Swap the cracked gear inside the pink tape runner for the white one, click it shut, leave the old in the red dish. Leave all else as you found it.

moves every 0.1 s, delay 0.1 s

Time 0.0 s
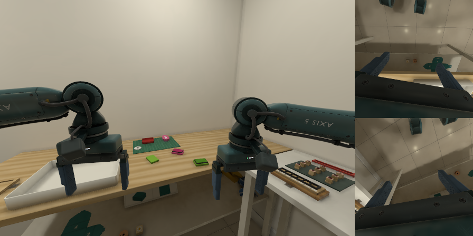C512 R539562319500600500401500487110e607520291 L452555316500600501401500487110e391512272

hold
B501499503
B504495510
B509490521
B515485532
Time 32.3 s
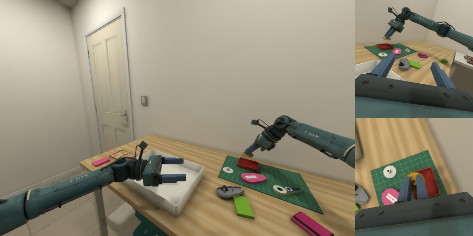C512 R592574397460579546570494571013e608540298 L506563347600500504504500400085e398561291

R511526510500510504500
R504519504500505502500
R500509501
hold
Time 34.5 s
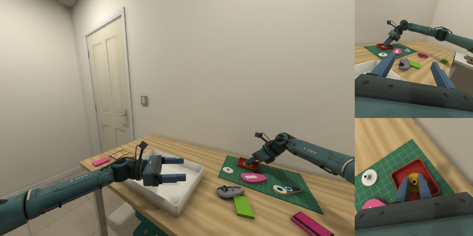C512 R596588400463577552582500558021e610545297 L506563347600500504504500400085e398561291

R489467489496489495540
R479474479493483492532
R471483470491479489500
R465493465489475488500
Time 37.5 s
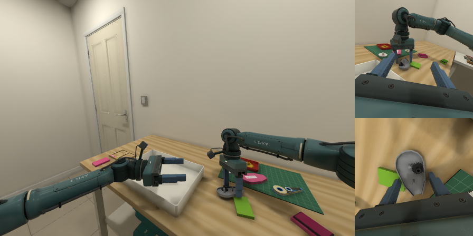C512 R555593354500597477482523596066e597535306 L506563347600500504504500400085e398561291

R500500500500500500460
R500500500500500500460
R500500500500500500490
R500500500500500500490
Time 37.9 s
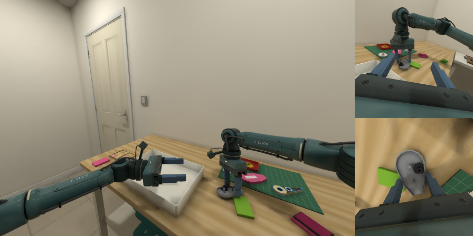C512 R555593354500597477482523596054e597535306 L506563347600500504504500400085e398561291

R500499500500500500490
R500496500
R500492500
R500489500
R500490500
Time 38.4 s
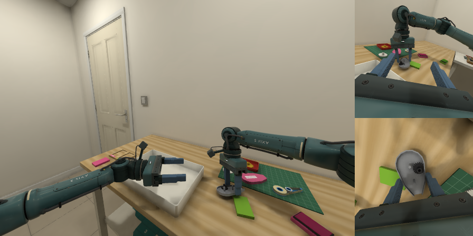C512 R555590354499597477482523596054e597534305 L506563347600500504504500400085e398561291

hold
hold
hold
R499492500504502500500 L507500500
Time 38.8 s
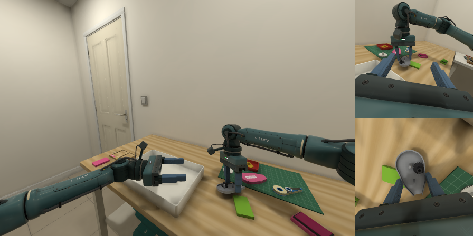C512 R555589354499597477482523596054e597534305 L506563347600500504504500400085e398561291

R497482500508504501500 L515500501
R495476499510504501500 L519500500
R493475497509504500500 L518500500
R490473495508504500500e504484491 L517500501
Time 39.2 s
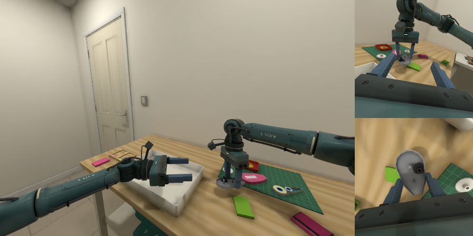C512 R553582354498599488487512598054e600531303 L512563347600500504504500400085e401561293

R488471492507504501500 L518500501
R487470491507504501500 L518500501
R486470491507504500500 L518500501e513498507
R487473492506504500500 L518500501e513496507
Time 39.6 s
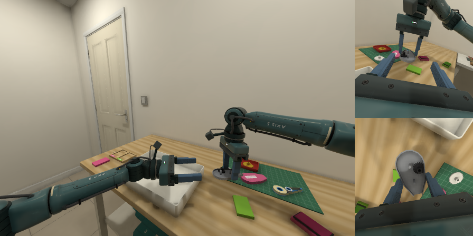C512 R548568351497600500493500600054e601524298 L520563348600500503503500400085e408562296

R490476493505503500500 L516499501
R494482496503502500500 L511500500
R497488498
R499495500
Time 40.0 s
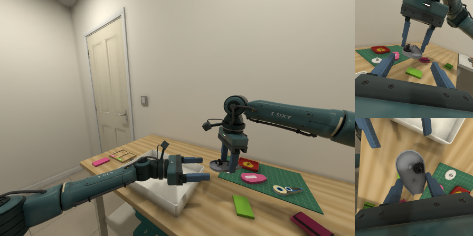C512 R545561349498600505496495600054e601520297 L525563348600500504504500400085e411561298

hold
hold
hold
L515501503502499500493
L529502506503498501500
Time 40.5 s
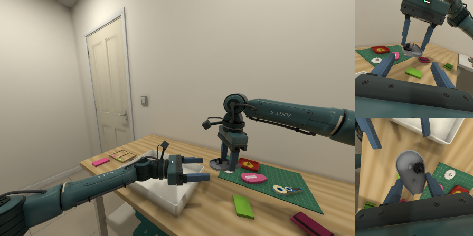C512 R545560349497600505496495600054e600520297 L525563348600500504504500400085e411561298

L535502505
L529500503
L519500501
L510500501
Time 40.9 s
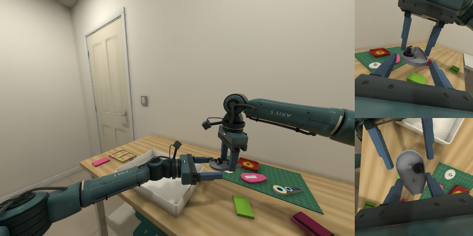C512 R545560349498600505496495600054e600520297 L538563349600501505505503400078e423561302

L504500501
hold
hold
L500500500500500500460
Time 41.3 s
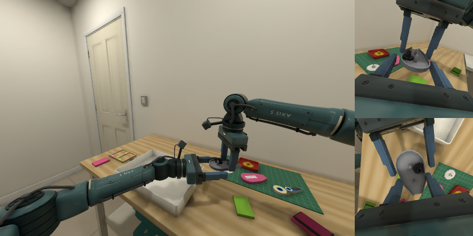C512 R545560349497600505496495600054e600520297 L540563350600501505505503400078e424561302

L500500500500500500460
L500500500500500500460
L500500499500500500460
L499500500500500500490
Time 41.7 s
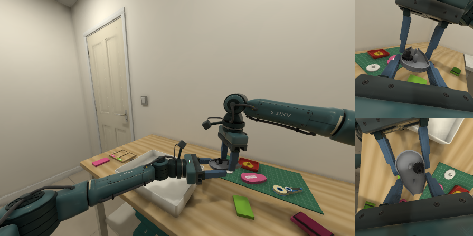C512 R545560349497600505497495600054e600520297 L540563350600501505505503400059e424561302

L500500500500500500490
L500500501500500500490
hold
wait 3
R500500499500500500512
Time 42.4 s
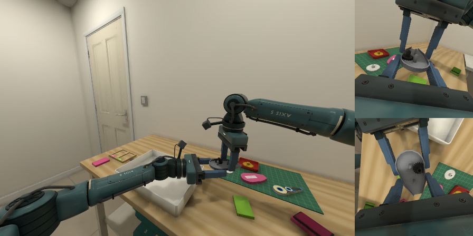C512 R545560349497600505497495600054e600520297 L540563350600501505505503400059e424561302

hold
hold
hold
R500495500500499501500
R500486500
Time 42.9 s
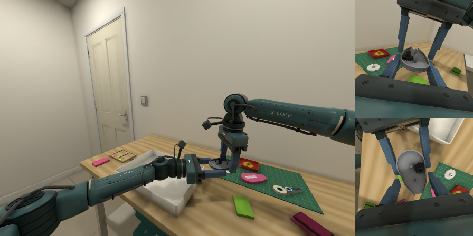C512 R545560349497600505497495600066e601520297 L540563350600501505505503400059e424561302

R498482500498496506460
R495484500495490514460
R494489500494487519460
R495492501494487519465 L500500500
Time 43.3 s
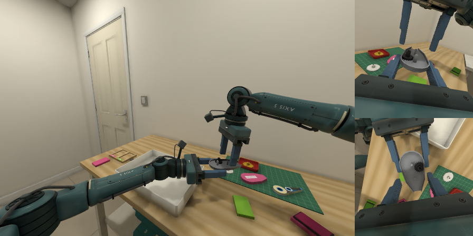C512 R544554348488599501490497599056e601520297 L540563350600501505505503400059e424561302

R494495501495489516500
R494497502495490514500
R493497503495489516500
R492497504493487519500
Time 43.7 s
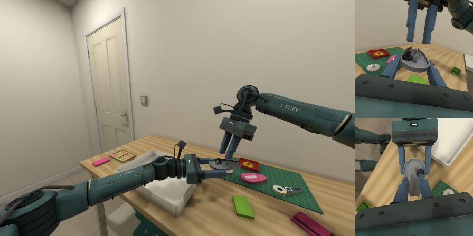C512 R541551349462592489472500596021e603526299 L540563350600501505505503400059e424561302

R491498505493487519500e493511510
R491499506495489516500
R494499505497492511500
R497499503
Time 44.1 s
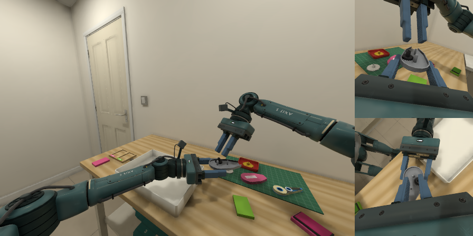C512 R538550351444579474456499590021e600531303 L540563350600501505505503400059e424561302

hold
hold
hold
R500506500
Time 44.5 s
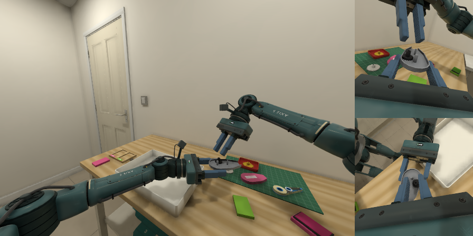C512 R537550352443577472454498589021e599531303 L540563350600501505505503400059e424561302

R500512501499501499500
R500514501
R500511501
R500508500
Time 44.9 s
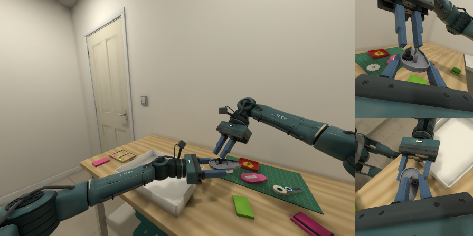C512 R537554352443577471455500589021e599532303 L540563350600501505505503400059e424561302

R500505500
R500503500
hold
R501500500500500500487
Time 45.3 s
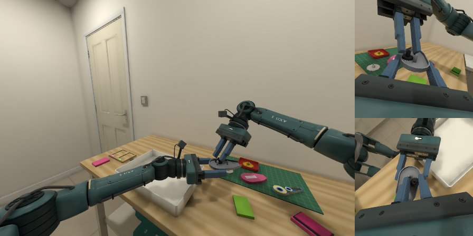C512 R537556352443577472455499589021e600533303 L540563350600501505505503400059e424561302

hold
hold
hold
R500498499500500500497
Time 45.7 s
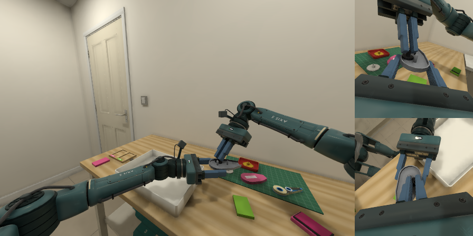C512 R537556352443577472455499589009e600533303 L540563350600501505505503400059e424561302

R500494499
R500490499500501500500
R500486499500504500500
R503487498500509500500
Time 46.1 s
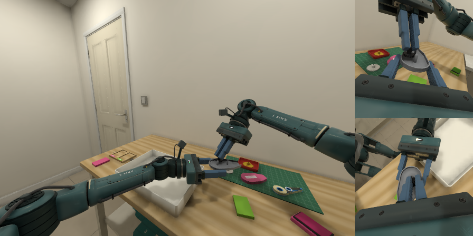C512 R537554352443577472456500590009e600532302 L540563350600501505505503400059e424561302

R507490496500515500500
R511495495500518501500
R512498495500519501500
R511500495500518500500
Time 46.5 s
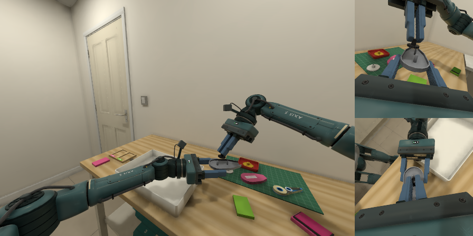C512 R540550350439577483472500596008e606532297 L540563350600501505505503400059e424561302

R508502496500516500500e518500480
R505502497500512500500
hold
hold
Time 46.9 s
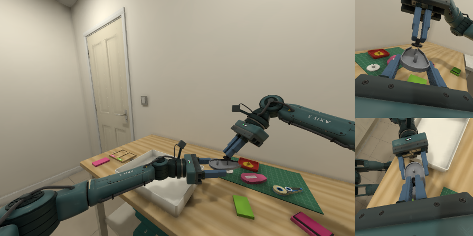C512 R543551349436577498496499600008e614533289 L540563350600501505505503400059e424561302

R500500501500500500500
hold
R501501500
R501504500
R502505501
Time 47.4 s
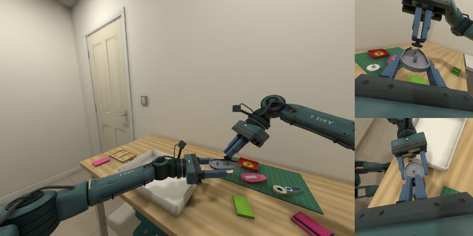C512 R544551349436577498496499600008e614533289 L540563350600501505505503400059e424561302

R501505501
R500505500
R500505499
R500504500
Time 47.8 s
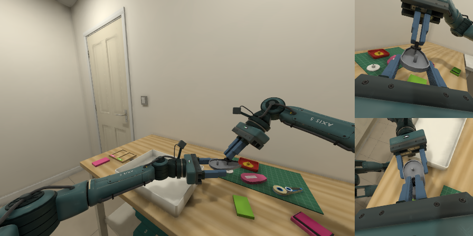C512 R544553349436577498496499600008e615534289 L540563350600501505505503400059e424561302

hold
hold
hold
R500503500
R500506500
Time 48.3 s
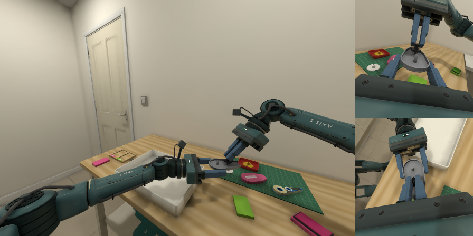C512 R544554349436577498496499600008e615534289 L540563350600501505505503400059e424561302

R500508500
R500506500500500500512
hold
R501501500
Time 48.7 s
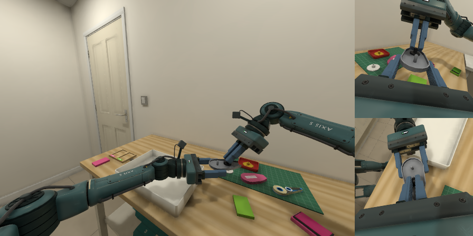C512 R544557349436577498496499600009e615535288 L540563350600501505505503400059e424561302

hold
R500499500500500500506
R500491500
R500483500
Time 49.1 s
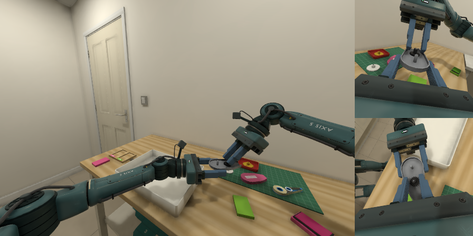C512 R544557349436577498496499600027e616535288 L540563350600501505505503400059e424561302

R500485501
R501493503
R505496512500501500500
R511496523500503500500
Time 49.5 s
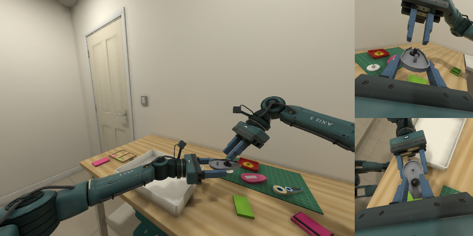C512 R544552349436577498496499600026e614533289 L540563350600501505505503400059e424561302

R519501539500505500500
R525509551500507500500
R525523553500509500500
R523535549500510500500e482508519
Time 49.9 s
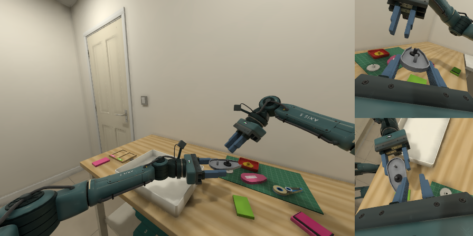C512 R552552364436577502503500600026e609533295 L540563350600501505505503400059e424561302

R522545544500510500500e485514515
R519550539500510500500e486518514
R515553531500509500500e489521512
R511550523501507500500
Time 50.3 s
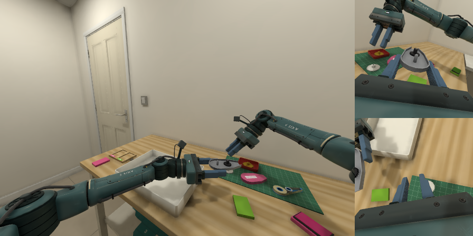C512 R561571384436576511518501598026e600540304 L540563350600501505505503400059e424561302

R507537514501504499500
R503523506
R501510502500501500500
hold
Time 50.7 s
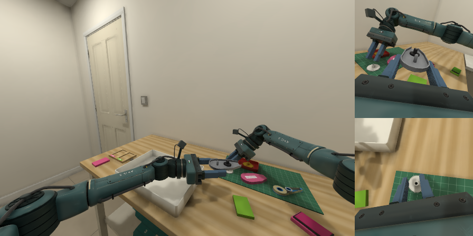C512 R564585389438577514523500597026e599545306 L540563350600501505505503400059e424561302

hold
hold
R500506500
R500512500
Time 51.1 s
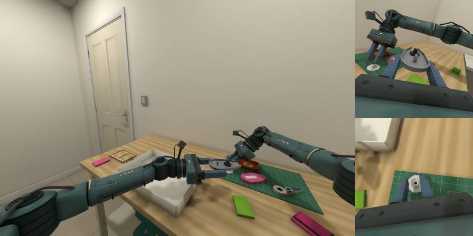C512 R564585389437576515523500597026e599545306 L540563350600501505505503400059e424561302

R500514499
R500511500
R500508500
R500505500
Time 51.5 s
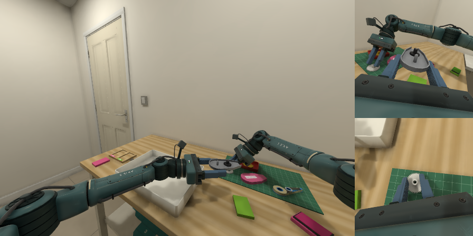C512 R564591389437577515523500597026e599548306 L540563350600501505505503400059e424561302

R500502500
hold
hold
R500500500500500500484
hold
